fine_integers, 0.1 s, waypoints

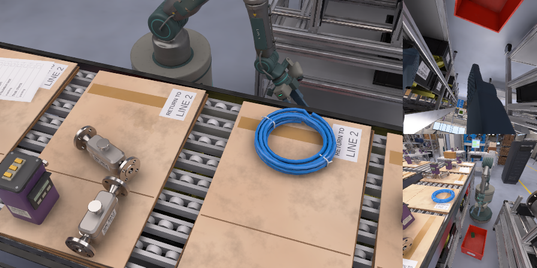R 477 363 687, 52 42 -74, -63 78 0, 77. Camera 1456 -448 1975, -61 23 -76, 42 91 -6
47706,36292,68664,-8068,22936,3083,7658

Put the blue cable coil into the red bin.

47920,36324,71880,-8301,23354,2972,7658
